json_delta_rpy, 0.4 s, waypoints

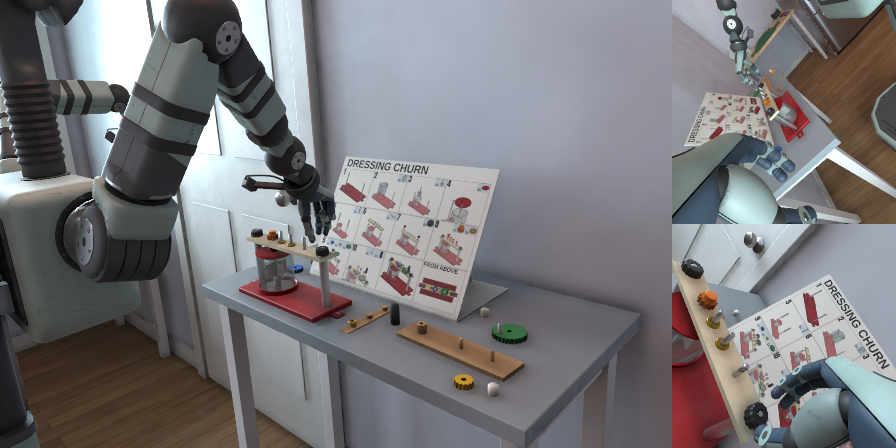R 462 -152 171, 6 2 -100, 94 34 6, 27, tips 13 20 105, 20 59 105, 5 60 105, -8 34 55. L 423 377 230, 0 1 -100, -16 99 0, 35, tips 13 -15 104, 20 -63 105, 5 -63 105, -8 -34 56. Base. Camera -184 -902 469, 66 70 -27, 72 -69 -7

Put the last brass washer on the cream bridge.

{"right": {"position": {"x": -7.5, "y": -72.0, "z": -69.3}, "rotation": {"roll": -0.2, "pitch": 0.0, "yaw": 8.1}, "grip": 0.35, "thumb": {"thumb_x": 0.2, "thumb_y": -0.3, "thumb_z": 0.0}, "index": {"index_x": 0.0, "index_y": 0.3, "index_z": 0.0}, "middle": {"middle_x": 0.0, "middle_y": 0.6, "middle_z": 0.0}, "ring": {"ring_x": 0.0, "ring_y": -0.2, "ring_z": 0.8}}, "left": {"position": {"x": -0.1, "y": 0.9, "z": -0.4}, "rotation": {"roll": 0.1, "pitch": 0.0, "yaw": 0.0}, "thumb": {"thumb_x": 0.4, "thumb_y": -0.1, "thumb_z": 0.7}, "index": {"index_x": 0.0, "index_y": 0.1, "index_z": 0.0}, "middle": {"middle_x": 0.3, "middle_y": 0.9, "middle_z": -0.1}, "ring": {"ring_x": 0.0, "ring_y": 0.0, "ring_z": 0.1}}, "base": {"forward": 0.4, "left": -0.2, "turn_left": 0.0}}
